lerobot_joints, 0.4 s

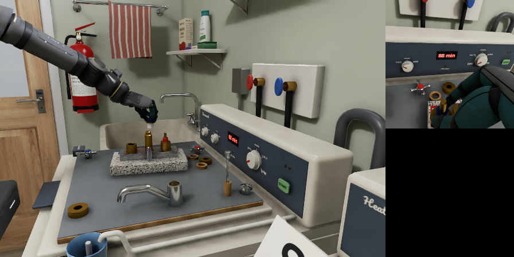R joints -32 13 -5 107 -55 24 121, 553 206 155, 36 46 -81, 79 -61 0, 7, tips 13 24 105, 13 51 106, 6 38 53. Torso joints 578. Base. Camera 414 -615 335, 31 92 -25, 95 -32 0
{"j1.pos": -31.7, "j2.pos": 12.9, "j3.pos": -4.7, "j4.pos": 106.7, "j5.pos": -55.1, "j6.pos": 24.1, "j7.pos": 121.5, "grip.pos": 9, "thumb_x.pos": 13.1, "thumb_y.pos": 24.4, "thumb_z.pos": 104.6, "index_x.pos": 12.9, "index_y.pos": 50.6, "index_z.pos": 105.7, "middle_x.pos": 5.5, "middle_y.pos": 37.9, "middle_z.pos": 52.9, "t1.pos": 578.1, "forward.pos": 0.0, "left.pos": 0.0, "turn_left.pos": 0.0}

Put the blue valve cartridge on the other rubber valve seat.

{"j1.pos": -32.9, "j2.pos": -0.4, "j3.pos": -5.4, "j4.pos": 126.2, "j5.pos": -68.5, "j6.pos": 22.6, "j7.pos": 135.7, "grip.pos": 0, "thumb_x.pos": 14.1, "thumb_y.pos": 39.5, "thumb_z.pos": 99.7, "index_x.pos": 15.4, "index_y.pos": 35.6, "index_z.pos": 99.9, "middle_x.pos": 5.5, "middle_y.pos": 38.0, "middle_z.pos": 53.3, "t1.pos": 578.0, "forward.pos": 0.1, "left.pos": -0.1, "turn_left.pos": 0.0}
